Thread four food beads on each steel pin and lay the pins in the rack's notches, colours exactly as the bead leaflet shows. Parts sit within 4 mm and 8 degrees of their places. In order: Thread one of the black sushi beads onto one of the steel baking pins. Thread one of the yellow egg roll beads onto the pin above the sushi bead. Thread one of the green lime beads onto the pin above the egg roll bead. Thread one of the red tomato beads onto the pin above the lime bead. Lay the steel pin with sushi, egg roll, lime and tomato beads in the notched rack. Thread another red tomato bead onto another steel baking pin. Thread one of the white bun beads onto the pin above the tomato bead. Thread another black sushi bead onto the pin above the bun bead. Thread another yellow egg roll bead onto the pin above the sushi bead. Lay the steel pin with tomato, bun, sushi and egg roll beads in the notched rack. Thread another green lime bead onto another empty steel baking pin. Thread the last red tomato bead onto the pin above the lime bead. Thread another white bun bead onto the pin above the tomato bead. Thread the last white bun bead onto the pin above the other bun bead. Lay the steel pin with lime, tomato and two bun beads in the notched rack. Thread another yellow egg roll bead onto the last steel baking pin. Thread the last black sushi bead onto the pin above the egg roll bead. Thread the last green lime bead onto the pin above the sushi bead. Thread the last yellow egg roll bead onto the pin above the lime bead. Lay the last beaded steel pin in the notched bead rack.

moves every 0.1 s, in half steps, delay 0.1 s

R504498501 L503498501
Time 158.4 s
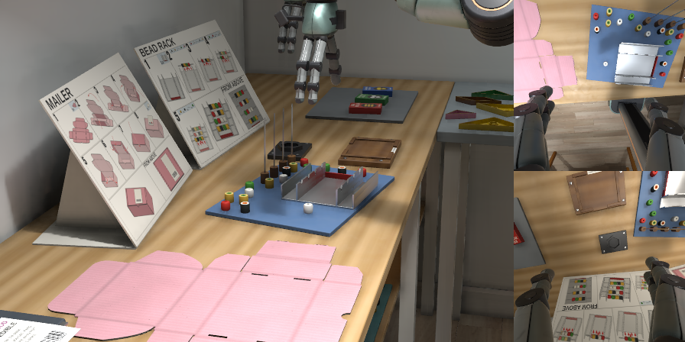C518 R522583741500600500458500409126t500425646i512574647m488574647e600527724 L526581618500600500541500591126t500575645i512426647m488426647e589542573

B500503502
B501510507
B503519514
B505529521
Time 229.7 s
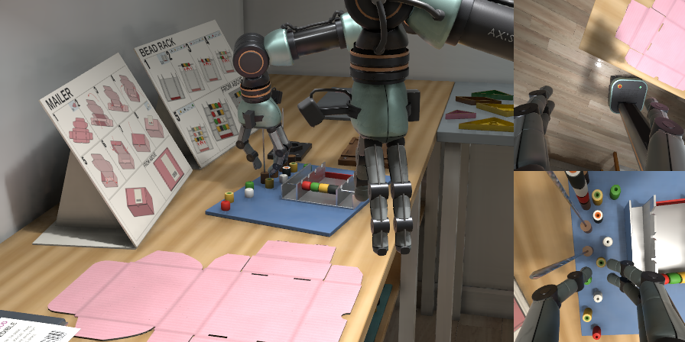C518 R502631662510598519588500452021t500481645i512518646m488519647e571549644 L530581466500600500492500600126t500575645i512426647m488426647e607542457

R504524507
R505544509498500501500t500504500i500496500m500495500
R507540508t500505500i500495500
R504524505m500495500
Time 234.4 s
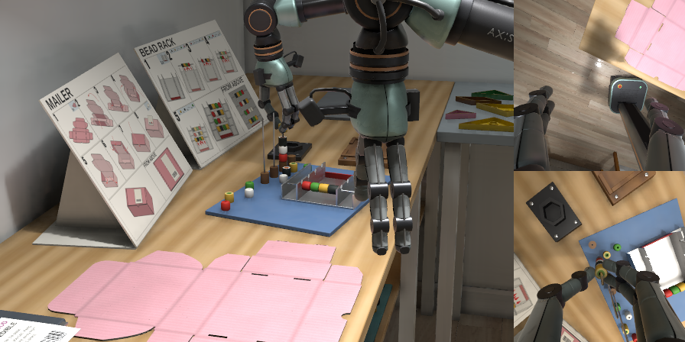C518 R511618690515598509566497425009t500486645i512512646m488513647e576540667 L530581466500600500492500600126t500575645i512426647m488426647e607542457

Rt500496500i500504500m500504500
Rt500497500m500504500
Rt500498500i500502500
Rt500499500i500502500
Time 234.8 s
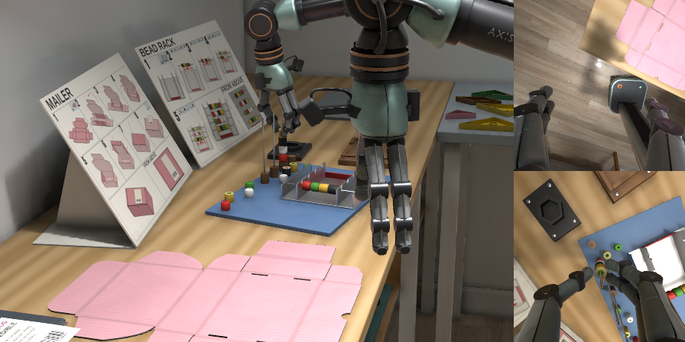C518 R511620690515598510567497425016t500483645i512516646m488516647e576540666 L530581466500600500492500600126t500575645i512426647m488426647e607542457

R500498500t500499500
hold
R500498500
hold
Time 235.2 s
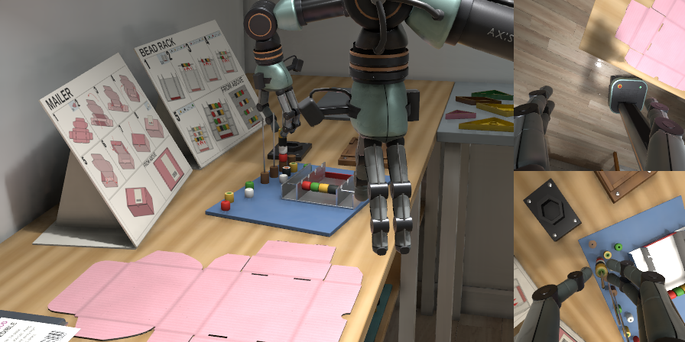C518 R510620690515598510566497425020t500481645i512518646m488518647e576540666 L530581466500600500492500600126t500575645i512426647m488426647e607542457

hold
hold
R504464501
R504430501t500498500i500502500m500502500
R503410501
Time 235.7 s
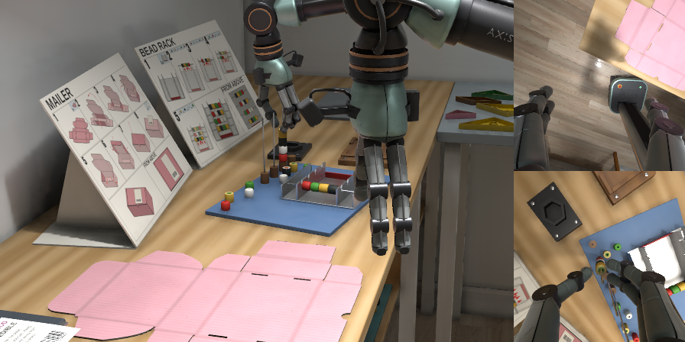C518 R510615690515598510566498425020t500481645i512518646m488518647e577539667 L530581466501600500492500600126t500575645i512426647m488426647e607542457

R506410498505500502500
R514440493529500509500
R523480488551502514500
R525506485559498518500
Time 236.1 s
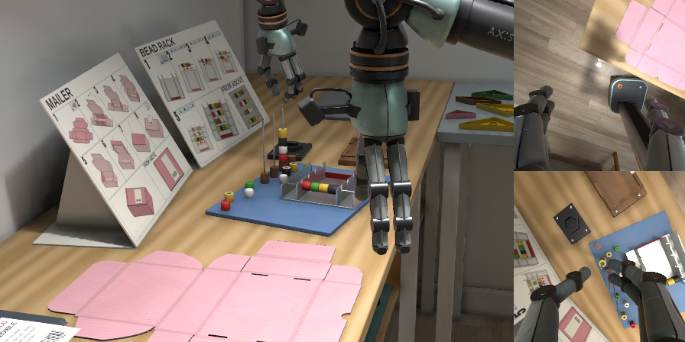C518 R512600690510596525566512426024t500479645i512520646m488520647e584536675 L530581466500600500492500600126t500575645i512426647m488426647e607542457

R520514485559492518500
R521520487559484518500
R521524488560478515500
R522526490559470512500
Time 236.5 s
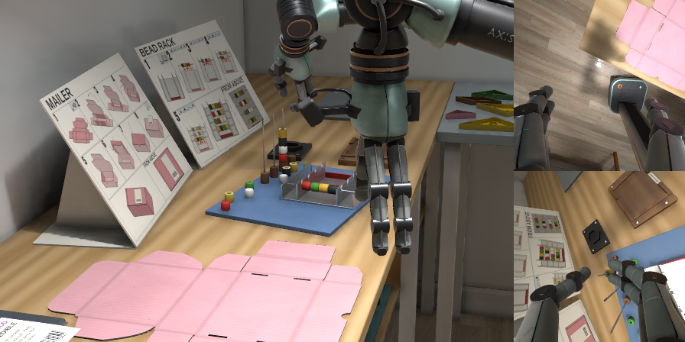C518 R515603688497581559567546441024t500479645i512520646m488520647e596547661 L530581466500600500492500600126t500575645i512426647m488426647e607542457

R524530490560462507500
R524530490558454501500
R524534490558448495500
R521536493554446490500
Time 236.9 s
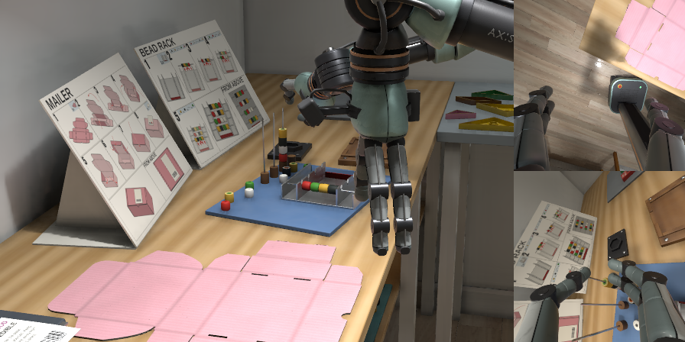C518 R519608687473548583574566485024t500479645i512520646m488520647e610554643 L530581466500600500492500600126t500575645i512426647m488426647e607542457

R520538495550444485500
R518536496544444481500
R518538498544444474500
R515536499541444471500
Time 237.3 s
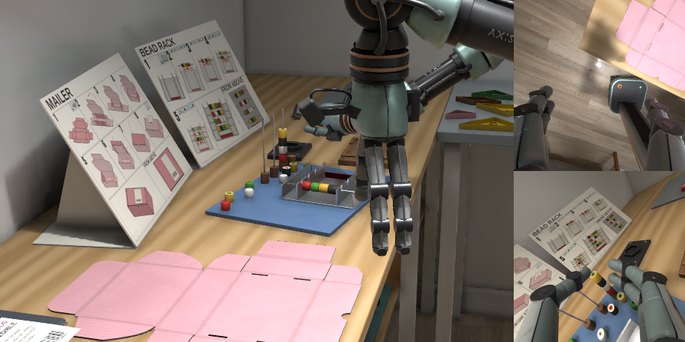C518 R523616685440521577574550545024t500479645i512520646m488520647e618553639 L530581466500600500492500600126t500575645i512426647m488426647e607542457

R510534503540444469500
R504532505538442468500
R496530508533442467500
R491528510525456475500
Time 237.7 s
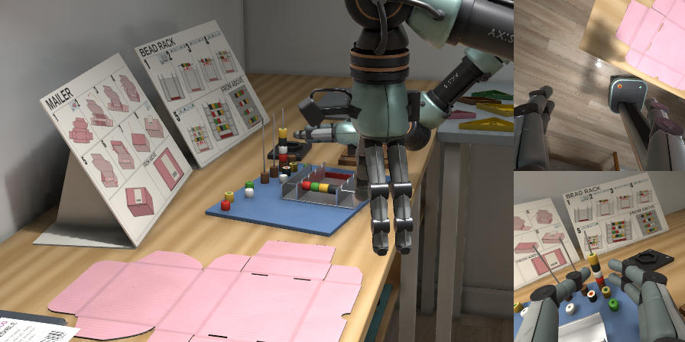C518 R523623685416518552554516582024t500479645i512520646m488520647e620550646 L530581466500600500492500600126t500575645i512426647m488426647e607542457

R483526512517470482500
R482516508509482489500
hold
R500500500
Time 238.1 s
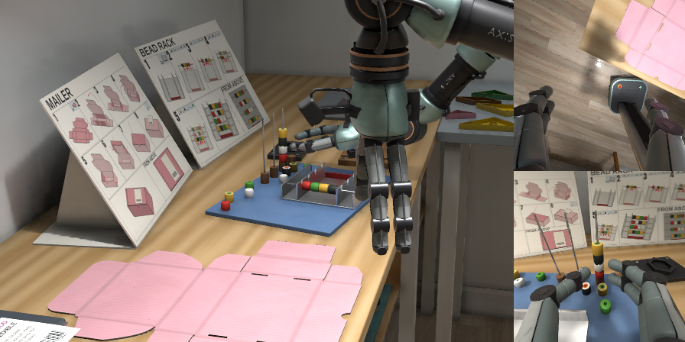C518 R520628686410524536538500593024t500479645i512520646m488520647e617549652 L530581466500600500492500600126t500575645i512426647m488426647e607542457

hold
hold
R487506506
R467518514
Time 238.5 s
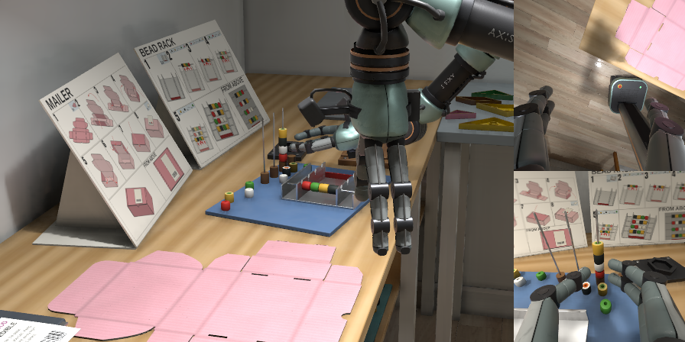C518 R520629686410524536538500593024t500479645i512520646m488520647e616549652 L530581466500600500492500600126t500575645i512426647m488426647e607542457

R460520514
R472516510502502499500t500501500i500499500m500498500
R487510505t500505500i500496500m500495500
R499502503m500495500
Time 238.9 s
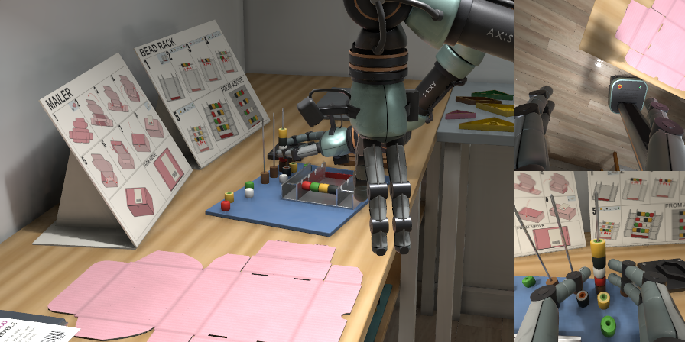C518 R512633689410524537538500592023t500479645i512520646m488519647e605552650 L530581466501600500492500600126t500575645i512426647m488426647e607542457

Rt500505500i500496500m500495500
Rt500505500i500496500m500495500
Rt500505500i500496500m500494500
Rt500499500i500499501m500499500
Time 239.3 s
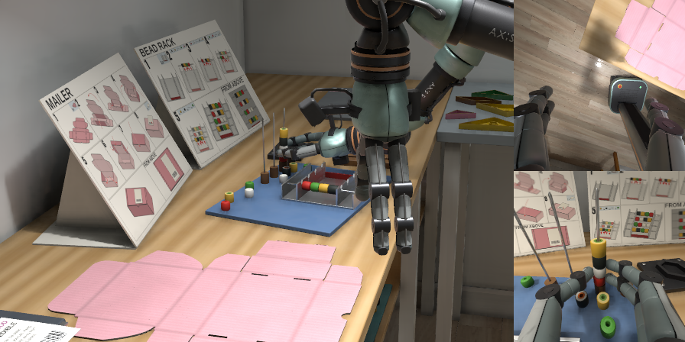C518 R513633689410524537538500592014t500484646i512516646m488515647e604552650 L530581466500600500492500600126t500575645i512426647m488426647e607542457

Rt500503498i500498499m500497498
Rt500507497i500496498m500495497
Rt500510496i500494497m500493497
hold
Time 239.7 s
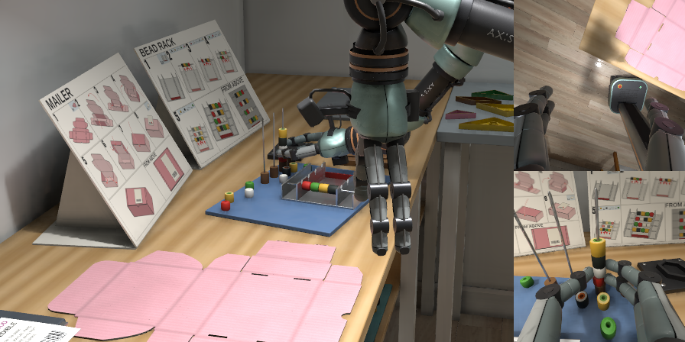C518 R512633689410524537538500592012t500485645i512515646m488513647e604552650 L530581466501600500492500600126t500575645i512426647m488426647e607542457

R502490499
R502478499
R502464499
R503454501
